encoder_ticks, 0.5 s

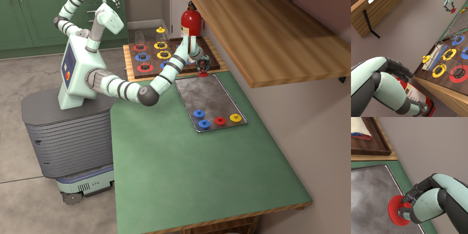R joints 95 92 -31 89 123 -103 45, 632 -382 144, 1 0 -100, 98 21 0, 8, tips 13 28 104, 18 48 105, 3 50 105. L joints 145 143 -71 117 162 -88 9, 396 387 222, 34 -25 -91, -73 53 -42, 52, tips 13 -7 105, 18 -71 106, 4 -72 106. Torso joints 31. Base. Camera 3 -1502 943, 30 70 -65, 92 -40 0
3124,3092,1694,3066,3442,878,2554,8,13,28,104,18,48,105,3,50,105,3697,3673,1244,3385,3895,1041,2153,52,13,-7,105,18,-71,106,4,-72,106,31,0,0,2048

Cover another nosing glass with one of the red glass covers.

3230,3058,1651,3238,3488,810,2775,0,14,38,101,17,41,103,4,46,103,3697,3673,1244,3385,3895,1042,2152,52,13,-7,105,18,-72,106,4,-72,106,31,0,0,2048
